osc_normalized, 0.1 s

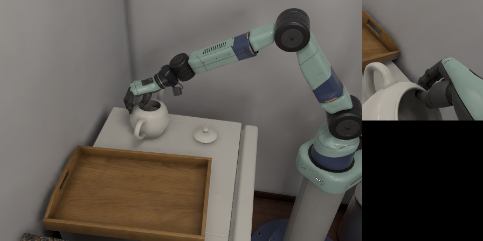R 584 -465 102, 36 -15 -92, 85 -34 39, 0, tips 16 41 124, 22 54 125, 5 52 126, -13 47 121, -28 50 109. Camera 1049 524 975, -43 -63 -65, -83 56 0

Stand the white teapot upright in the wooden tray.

[0.022, 0.026, 0.084, 0.000, 0.000, 0.000, 1.00, 0.000, 0.000, 0.000, 0.000, 0.000, 0.000, 0.000, 0.000, 0.000, 0.000, 0.000, 0.000, 0.000, 0.000, 0.000]
